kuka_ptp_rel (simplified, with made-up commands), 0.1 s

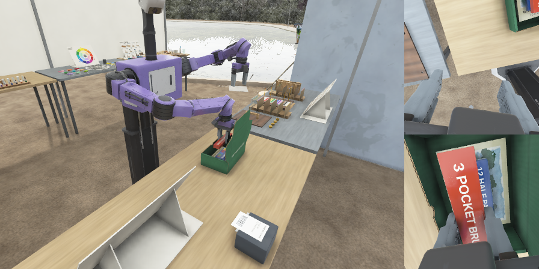R joints 79 3 87 73 -68 -101 7, 493 74 904, 0 0 -100, 100 8 0, 34. L joints 115 77 88 114 -24 -137 68, 422 345 1147, 0 0 -100, -39 -92 0, 76. Torso joints 793. Base. Camera 995 -863 1514, -50 72 -48, 82 58 3

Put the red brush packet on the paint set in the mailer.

R: PTP_REL {A1 -0.68, A2 -0.42, A3 -0.17, A4 -1.20, A5 -0.79, A6 0.69, A7 -0.98}
R: GRIP(25.7)
